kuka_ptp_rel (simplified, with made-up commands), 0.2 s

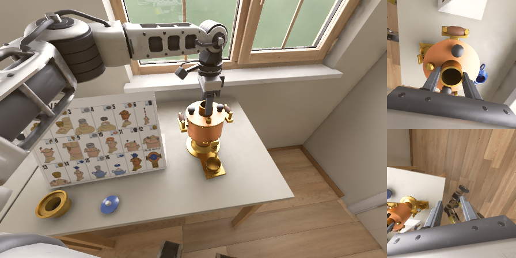R joints 0 125 17 119 -52 87 80, 319 -320 364, 0 0 -100, -73 -68 0, 42. L joints 97 13 -98 69 -81 87 164, 524 47 219, 0 0 -100, 94 33 0, 49. Torso joints 400. Base. Head 11 46. Camera 119 15 524, 68 13 -72, 19 -98 0

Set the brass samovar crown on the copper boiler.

L: PTP_REL {A1 0.02, A2 0.04, A3 -0.01, A4 0.11, A5 -0.01, A6 0.00, A7 0.28}
L: GRIP(60.3)
